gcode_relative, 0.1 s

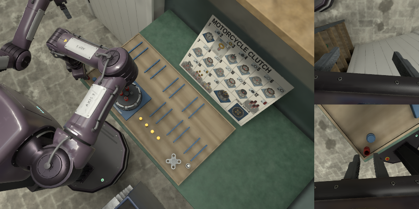R 350 95 66, 0 0 -100, -65 -76 0, 27. L 545 371 126, 0 0 -100, 50 87 0, 110. Base. Camera 221 -412 1056, 21 15 -97, 60 -80 1

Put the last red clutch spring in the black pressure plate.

T1 G91 G1 X0.1 Y-0.5 Z-6.7
